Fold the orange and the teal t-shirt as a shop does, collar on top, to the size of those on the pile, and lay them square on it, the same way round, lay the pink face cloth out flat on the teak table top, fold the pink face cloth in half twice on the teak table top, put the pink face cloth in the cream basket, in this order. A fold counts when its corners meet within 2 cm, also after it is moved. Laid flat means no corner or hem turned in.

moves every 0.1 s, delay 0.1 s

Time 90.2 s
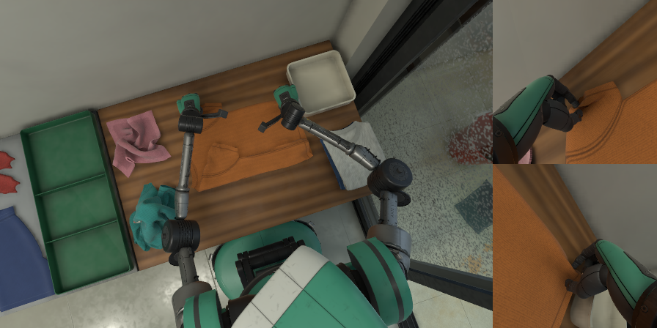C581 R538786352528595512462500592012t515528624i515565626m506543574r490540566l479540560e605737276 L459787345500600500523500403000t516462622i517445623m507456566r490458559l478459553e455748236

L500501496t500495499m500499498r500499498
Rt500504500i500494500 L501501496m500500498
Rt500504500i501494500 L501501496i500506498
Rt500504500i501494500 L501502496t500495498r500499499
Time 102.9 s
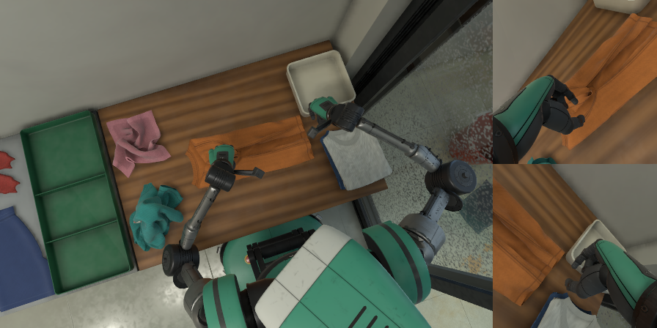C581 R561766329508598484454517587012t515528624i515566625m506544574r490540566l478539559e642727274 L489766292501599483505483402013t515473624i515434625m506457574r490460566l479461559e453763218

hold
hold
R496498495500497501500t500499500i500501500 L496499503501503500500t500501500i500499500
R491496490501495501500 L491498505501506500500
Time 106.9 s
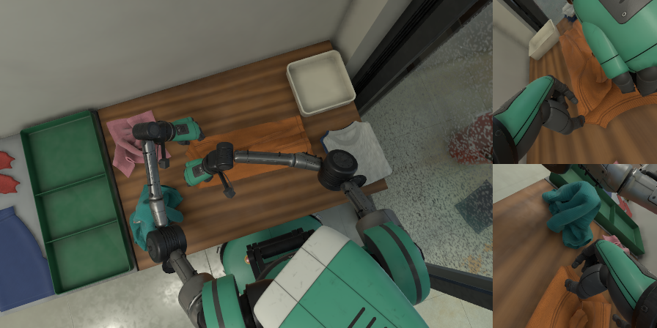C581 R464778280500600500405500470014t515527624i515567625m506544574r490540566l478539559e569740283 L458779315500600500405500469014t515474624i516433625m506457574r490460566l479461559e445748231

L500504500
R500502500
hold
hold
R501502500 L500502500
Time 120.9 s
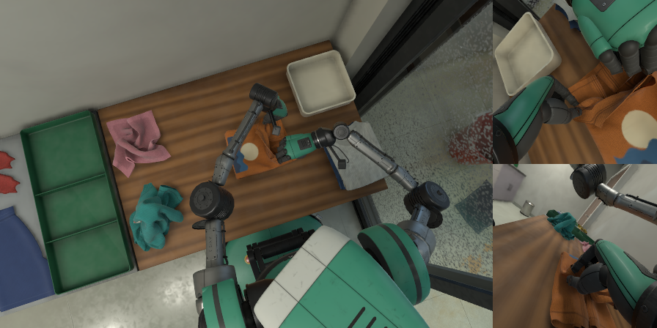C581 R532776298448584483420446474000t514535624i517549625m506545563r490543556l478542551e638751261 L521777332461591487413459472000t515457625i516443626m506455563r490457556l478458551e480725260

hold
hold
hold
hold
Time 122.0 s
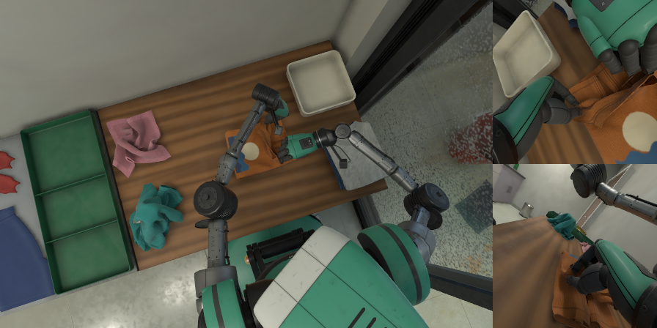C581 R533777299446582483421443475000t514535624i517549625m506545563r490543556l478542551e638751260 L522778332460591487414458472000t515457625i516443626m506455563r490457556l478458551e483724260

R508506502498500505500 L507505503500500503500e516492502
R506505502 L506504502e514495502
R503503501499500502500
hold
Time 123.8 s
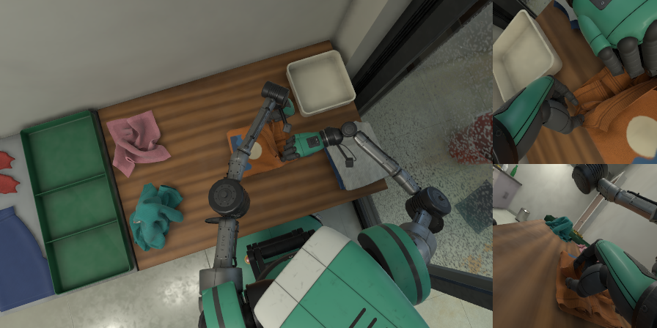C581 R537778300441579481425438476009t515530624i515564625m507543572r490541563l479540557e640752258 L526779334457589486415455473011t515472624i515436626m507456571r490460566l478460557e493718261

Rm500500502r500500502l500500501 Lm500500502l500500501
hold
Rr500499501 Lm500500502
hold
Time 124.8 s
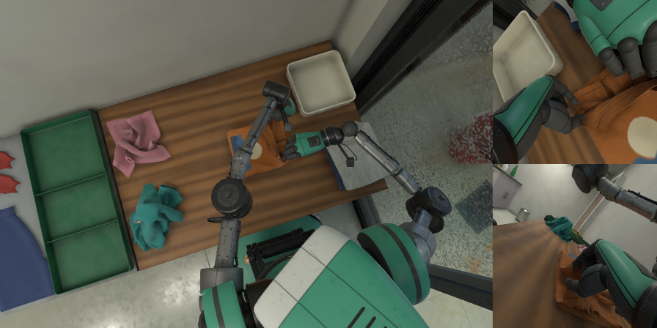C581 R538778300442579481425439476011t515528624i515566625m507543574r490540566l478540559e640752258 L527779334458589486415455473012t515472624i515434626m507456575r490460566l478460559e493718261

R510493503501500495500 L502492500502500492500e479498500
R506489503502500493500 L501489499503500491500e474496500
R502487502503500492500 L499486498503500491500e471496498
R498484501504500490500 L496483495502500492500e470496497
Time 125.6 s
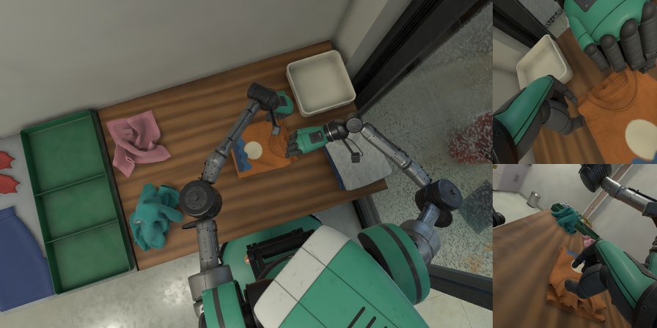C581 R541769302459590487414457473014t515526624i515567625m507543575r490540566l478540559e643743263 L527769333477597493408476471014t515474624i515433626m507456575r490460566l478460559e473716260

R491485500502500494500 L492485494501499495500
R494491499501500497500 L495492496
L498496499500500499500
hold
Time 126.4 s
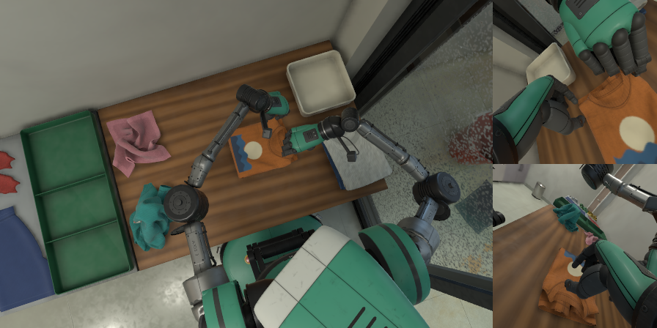C581 R538763302467594490410466472014t515526624i515567625m507543575r490540566l478540559e641741268 L524763330483598495406483470014t515474624i515433626m507456575r490460566l478460559e465716258

B497506500
B493516500
B488528501
B484537501
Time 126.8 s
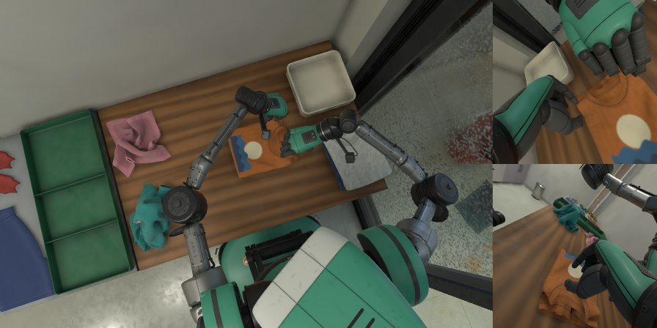C581 R536764300467594489411465472014t515526624i515567625m507543575r490540566l478540559e639741266 L522764328483598494406482470014t515474624i515433626m507456575r490460566l478460559e463716256

B480545502
B478550501
L500499499 B477551501
B478549501
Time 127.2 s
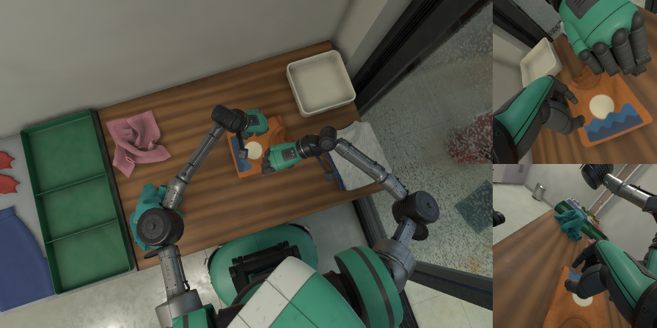C581 R520763286467594489411466471014t515526624i515567625m507543575r490540566l478540559e624741254 L505763314483598494406482470014t515474624i515433626m507456575r490460566l478460559e449716243

B480545502
B484538501
B488528501
B493516500
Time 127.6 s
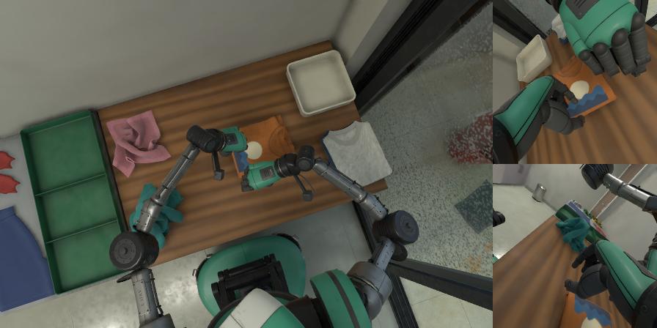C581 R505763273468594490411466471014t515526624i515567625m507543575r490540566l478540559e609741241 L490763301484599495406483469014t515474624i515433626m507456575r490460566l478460559e433716229

hold
hold
hold
hold
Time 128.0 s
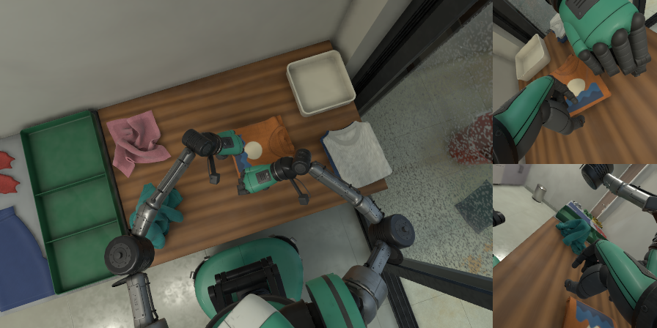C581 R504763272467594489411466471014t515526624i515567625m507543575r490540566l478540559e606741238 L489763300483598494406483469014t515474624i515433626m507456575r490460566l478460559e430716226

hold
R499499499
hold
hold
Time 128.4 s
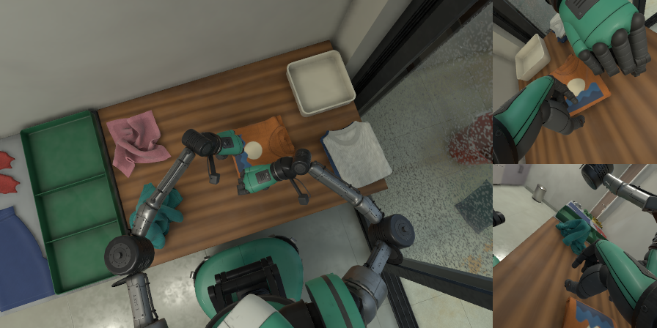C581 R503763271468594489411466471014t515526624i515567625m507543575r490540566l478540559e606741238 L489763300484598494406483469014t515474624i515433626m507456575r490460566l478460559e430716227

hold
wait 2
Rt500497501i500505502m499500503r500500501
Rt500486502i500517502m499502517r500498511l501499503
Rt500473501i501527501m498521540r499508536l501498523
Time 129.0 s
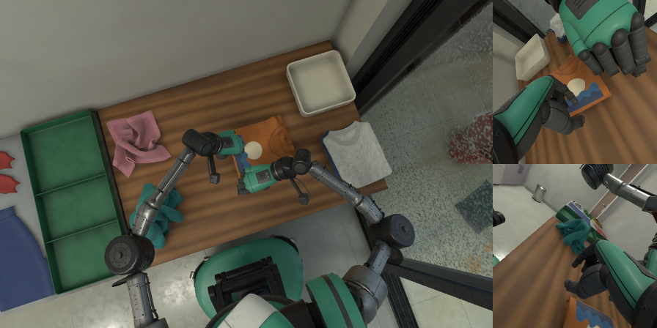C581 R503763271467594489411466471018t515524625i515571626m506543577r490540567l478539559e606741238 L489763300483598494406483469014t515474624i515433626m507456575r490460566l478460559e430716227

Rt500468498i504527498m497553545r497541553l498520545
Rt500475497i503521497m498553531r498559543l491555542
Ri505512497m500537509r499552518l492561520
Rm501519500r500531501l496539499
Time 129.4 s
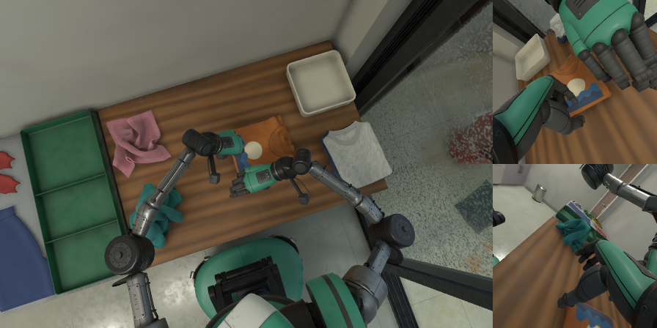C581 R503763271468594489411466471092t515491624i518603625m503594626r488585624l474574610e606741238 L489763300483598494406483469014t515474624i515433626m507456575r490460566l478460559e430716227

Rr500515498l501514495
Rl500509496
hold
hold
R500499501500503499500t500510501i500489501m500494500r500495500l500495503 L497497499500499500500
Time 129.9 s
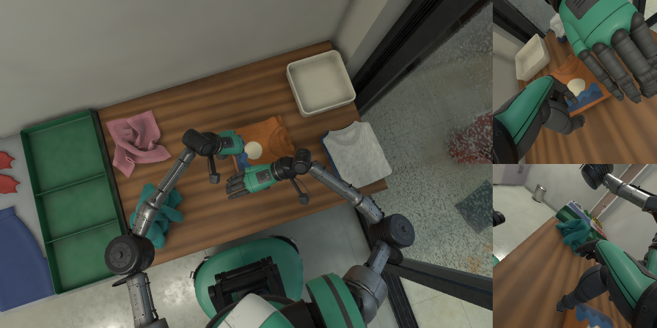C581 R503763271467594489411466471096t515488623i521606624m504606625r488607622l472602603e606741238 L489763300483598494406483469014t515474624i515433626m507456575r490460566l478460559e430716227

R501498501500505499500t500516501i500484501m500488500r500489500l501490505 L494495497500498499500
R501497502500507499500t500515501i500485501m500488500r500489499l501490505 L491494496501498499500
R501497502500508499500t500512500i500487500m500488500r500490499l500489503 L490494496501497499500
R501497502500509499500t500513500i500486500m500488500r500489500l500489501 L490493496501497499500
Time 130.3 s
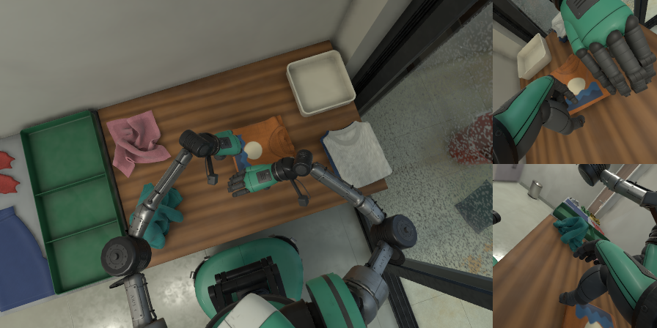C581 R504763272468594491409467476076t515502624i521591625m504596625r488597622l473593608e607740237 L487762299484599495407483467014t515474624i515433626m507456575r490460566l478460559e427716225

R501497502500509498500t500513500i500488500m500488500r500487500l500488500 L489492496500497498500
R501497503500510498500t500505500i500495500m500488500r500488500l500496500 L488492495501497498500
R501497503500510498500t500503500i500497500m500495500r500490500l500496500 L487492494501497498500
R501497503500511498500t500502500m500495500r500495500l500498500 L486492494501496499500
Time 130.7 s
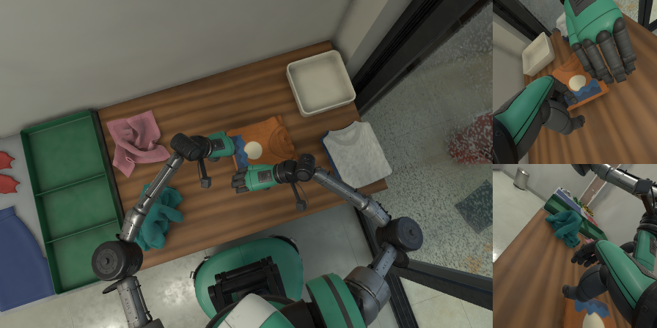C581 R504762273469595495406469488048t515515624i521577625m504581625r488582621l473580609e610738236 L483759297487599495408486463014t515474624i515433626m507456575r490460566l478460559e422716223

R500497503499512498500t500503500m500497500r500497500 L486492494500496499500
R501497504499512498500i500498500m500498500 L486491493500496498500
R501497504500512498500i500499500m500499500r500499500 L485491492501496498500
R500496505500513498500t500504500i500498500m500499500 L483491492501496498500
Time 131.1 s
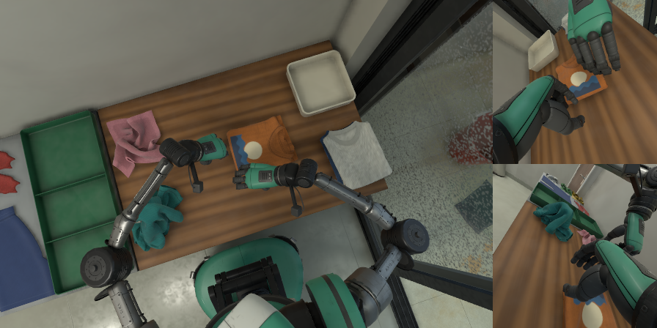C581 R505761275471596498404471504043t515518624i521575625m504576625r488577621l473578609e613735235 L477756295489599496410488458014t515474624i515433626m507456575r490460566l478460559e415716219

R500497504500514498500t500501500i500501500 L482491491501496498500
R500497505500514497500 L481490491500496498500e482496486
R500497505500514497500 L480490491501495498500e481495485
R499496506500515497500t500499500 L480490490501495498500
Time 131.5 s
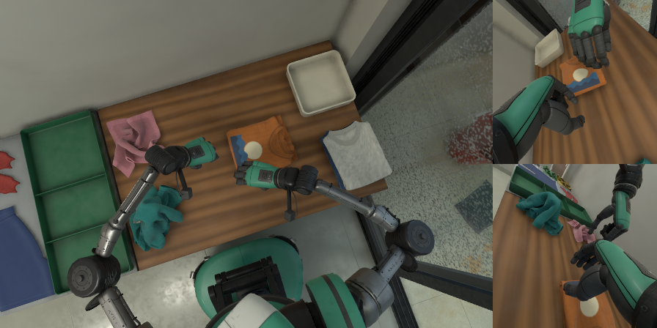C581 R505760277474597503406474522041t515519624i521575625m504575625r488576621l473578609e614733234 L470752292492600497412492453014t515474624i515433626m507456575r490460566l478460559e408715214

R499497505500516497500 L479490489501495497500
R499497505500516497500 L478489489501495497500
R499498506500516497500 L477489488501495498500
R498498506500516497500 L477489488501495498500
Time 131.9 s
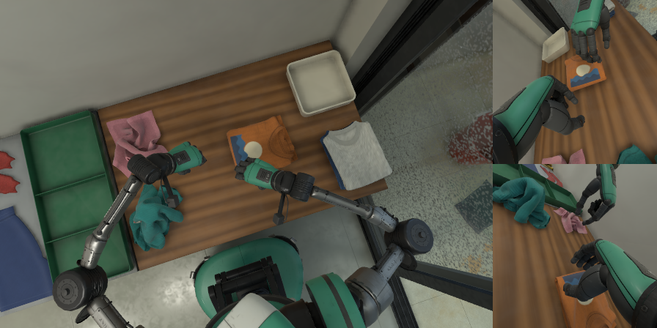C581 R505759279480598508412478541042t515519624i521575625m504575625r488576621l473578609e613733235 L462748288496600498416496447014t515474624i515433626m507456575r490460566l478460559e400715207

R498499506499517497500 L476490487501494498500
R498499506499518497500 L475491487500494498500
R497499507500518498500 L474490486500494498500
R496499507500518499500 L472490485500494499500e485494475
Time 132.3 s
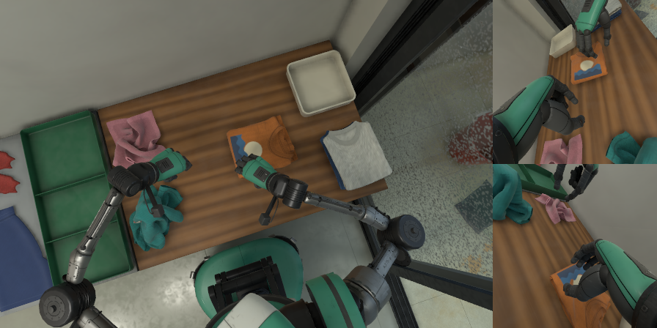C581 R504758282486598510423482561042t515519624i521575625m504575625r488576621l473578609e609736238 L452744283499600500420499440014t515474624i515433626m507456575r490460566l478460559e394714198

R496499508499519499500 L469489483500493499500
R496499508499520499500 L466488481500493500500
R496500509499520499500 L463489478500493500500
R495501509499520499500e476509512 L460489477500493500500
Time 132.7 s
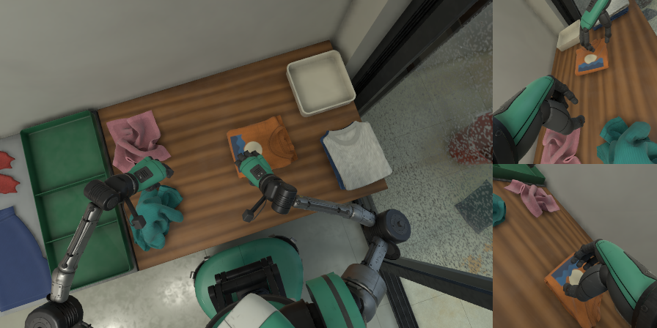C581 R503758285490599512441484579042t515518624i521575625m504575625r488576621l473578609e602741242 L440740276500600500426500433014t515474624i515433626m507456575r490460566l478460559e388712187

R495501510499520499500e475507512 L459488475499493500500
R494501510499520499500 L458488475499493500500
R495501509499519500500 L461489476500494500500
R496501506499513500500 L475494484500496500500
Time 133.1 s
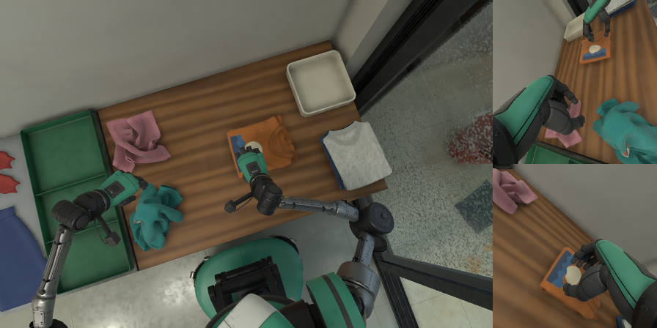C581 R501759290494599513466486593042t515518624i521575625m504575625r488576621l473578609e592745246 L423735266500600500433500426014t515474624i515433626m507456575r490460566l478460559e383710173

L490497493
hold
hold
hold
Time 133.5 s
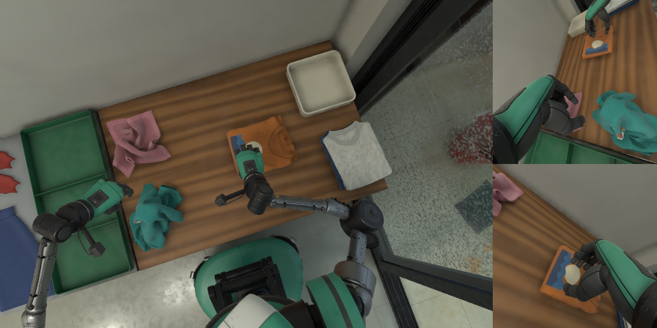C581 R500759291495599512477487596042t515518624i521575625m504575625r488576621l473578609e587746248 L417734262501600500436501423014t515474624i515433626m507456575r490460566l478460559e382709167

hold
R498500504500508499500 L485496490500497500500
R496501508499516499500 L470492481500494500500
R494501509499520499500 L462490476500492500500
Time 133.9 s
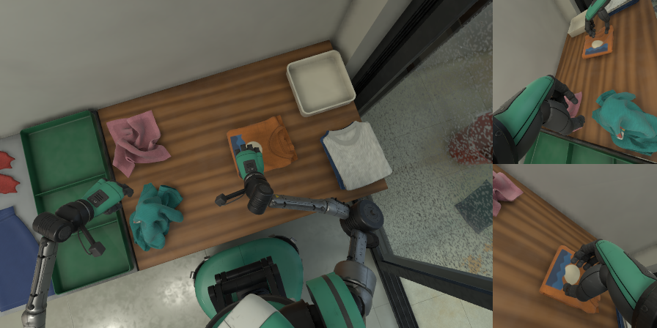C581 R500759292496599512480487597042t515518624i521575625m504575625r488576621l473578609e586746248 L415733261500600500436500423014t515474624i515433626m507456575r490460566l478460559e382709165

R493501508499520500500 L464491477500493500500
R494501509499520500500 L470492481499493500500
R495502509498520499500 L475493484499493501500
R495502508499520499500e475493510 L481495488500493501500
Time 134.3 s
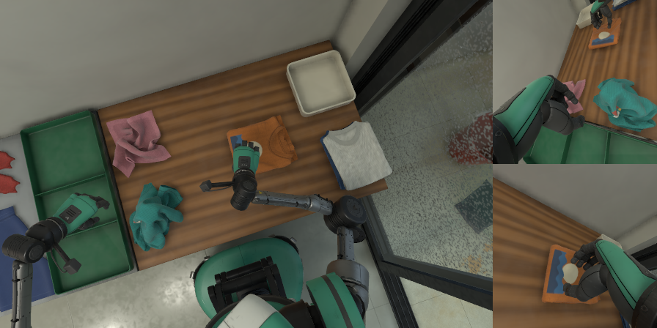C581 R498759295499599511507489599042t515518624i521575625m504575625r488576621l473578609e574748251 L401730252501600500445501417014t515474624i515433626m507456575r490460566l478460559e381707154

R494502507499519499500e488466523 L485496490500493500500
R496501507500518499500e496448529 L491498494500494500500
R499501507500518499500e495445525 L496498497500496500500
R499502505500517499500e490455517
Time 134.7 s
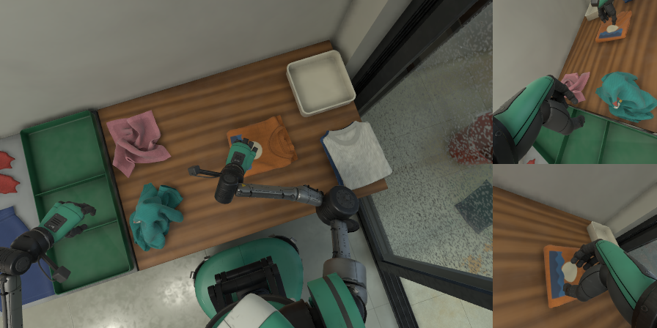C581 R496761298503600509533490594042t515518624i521575625m504575625r488576621l473578609e568737259 L394728248500600500453500412014t515474624i515433626m507456575r490460566l478460559e382706148

R497503505501516499500e486463512
R497504504501515499500e484470509
R497504504501514499500e483475506
R497504504501514499500e482478504
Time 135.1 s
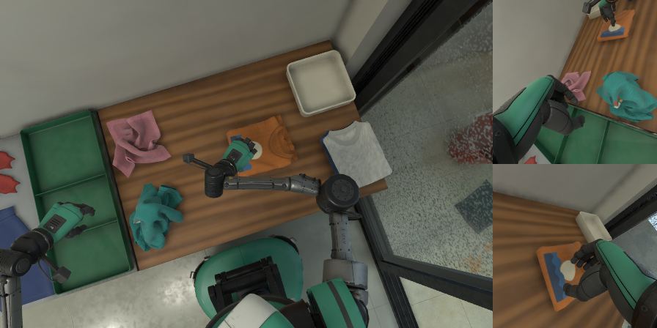C581 R495762300507599509554489584042t515518624i521575625m504575625r488576621l473578609e563722264 L394728248500600500454500411014t515474624i515433626m507456575r490460566l478460559e382706148

R497505504502514498500e481482502
R498507503502513498500e481486501
R498506503501513498500e483488499
R498506503501512499500e482490499
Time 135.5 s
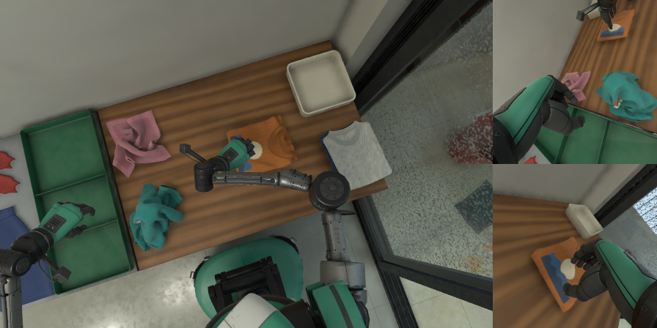C581 R494765302511599509569486571042t515518624i521575625m504575625r488576621l473578609e555714266 L394728248500600500454500411014t515474624i515433626m507456575r490460566l478460559e382706148

R498506503501512499500e482492498
R498508502501512499500e483495498
R498506502501511499500e482496498
R498507502501510499500e484498497
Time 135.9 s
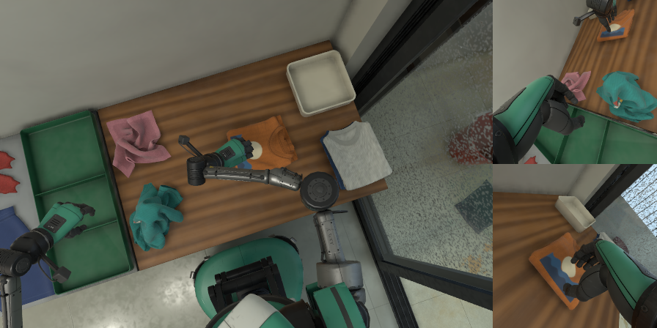C581 R494767303514599508580484558042t515518624i521575625m504575625r488576621l473578609e548711265 L394728248500600500454500411014t515474624i515433626m507456575r490460566l478460559e382706148

R499506502501510499500e483498497
R499506501501510499500e485499496
R499507501501510499500e485501496
R499506501501509499500e486501496
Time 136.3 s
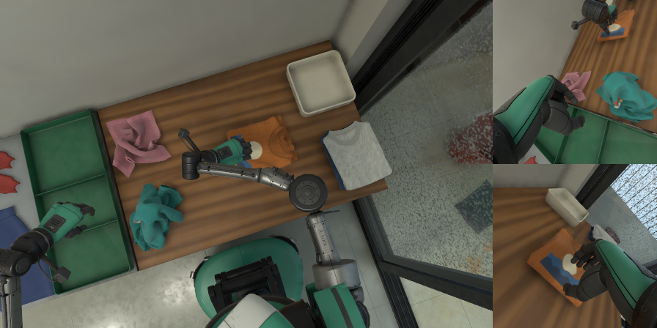C581 R493770304517598507587482546042t515518624i521575625m504575625r488576621l473578609e542710264 L394728248500600500454500411014t515474624i515433626m507456575r490460566l478460559e382706148

R499506501501508499500e487501496
R499505501501507499500e488501496
R500504501501507499500e488502497
R500504500501507499500e490502497
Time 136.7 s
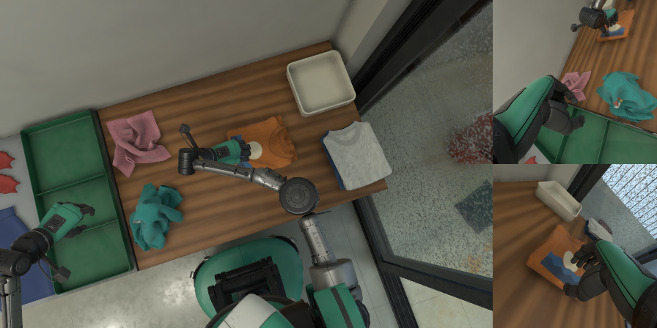C581 R493773305519598506592480535042t515518624i521575625m504575625r488576621l473578609e536711262 L394728248500600500454500411014t515474624i515433626m507456575r490460566l478460559e382705148

R500504500501506499500e491502497
R499502500500504500500
hold
hold
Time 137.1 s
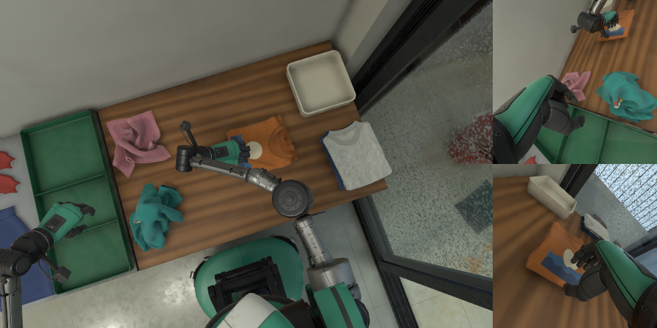C581 R493774305520598506594479527042t515518624i521575625m504575625r488576621l473578609e533711261 L394728248500600500454500411014t515474624i515433626m507456575r490460566l478460559e382706148

hold
hold
R500500501
R501501501
hold
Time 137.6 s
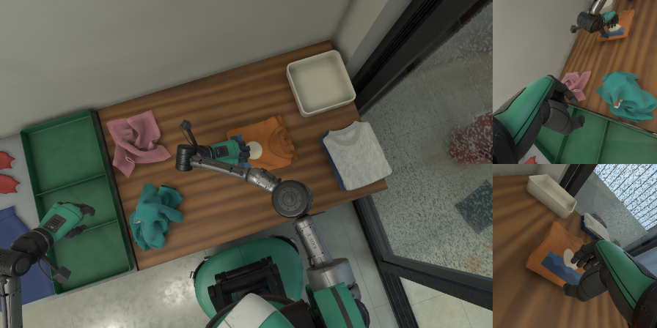C581 R493774305520598505594479527042t515518624i521575625m504575625r488576621l473578609e533711261 L394728248500600500454500411014t515474624i515433626m507456575r490460566l478460559e382706148

hold
hold
R500502500t500501500r500497500l500498500
R500506500t500506499i500498500m500499500
R499510500t500502500m500498500r500498500l500498500
